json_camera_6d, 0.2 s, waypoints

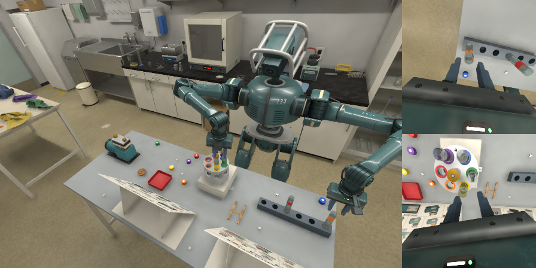R 89 99 926, 8 74 67, 97 10 -23, 36. L 538 299 778, 8 78 62, -87 -25 43, 36. Base. Camera 943, -8 -78 -63
{"right": {"position": [0.089, 0.099, 0.926], "rotation": [0.238, -0.664, 0.709, 0.968, 0.099, -0.231], "gripper": 0.036}, "left": {"position": [0.538, 0.299, 0.778], "rotation": [-0.493, 0.575, -0.652, -0.866, -0.254, 0.431], "gripper": 0.036}, "base": [0.000, 0.000, 0.000]}

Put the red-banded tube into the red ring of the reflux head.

{"right": {"position": [0.113, 0.111, 0.918], "rotation": [-0.066, -0.671, 0.738, 0.996, -0.093, 0.005], "gripper": 0.036}, "left": {"position": [0.537, 0.299, 0.778], "rotation": [-0.495, 0.574, -0.653, -0.865, -0.254, 0.432], "gripper": 0.036}, "base": [0.000, 0.000, 0.000]}
